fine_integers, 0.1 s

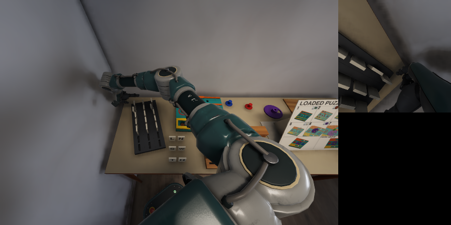R 678 -143 104, 1 -74 -67, 46 59 -66, 69, tips 15 -10 123, 15 104 124, 6 44 74, -10 40 66, -22 39 60. Base. Head -34 54. Camera 115 -44 690, 48 -33 -82, -57 -82 0
67812,-14269,10418,6341,26244,-11700,6857,1497,-1002,12330,1505,10353,12440,591,4357,7444,-981,4041,6569,-2152,3895,5957,0,0,0,-6021,9505

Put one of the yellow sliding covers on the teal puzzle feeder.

67773,-14244,9540,6347,26244,-11693,6833,1498,-1025,12324,1505,10359,12474,589,4410,7373,-989,4038,6494,-2137,3899,5981,1,1,0,-6004,9506
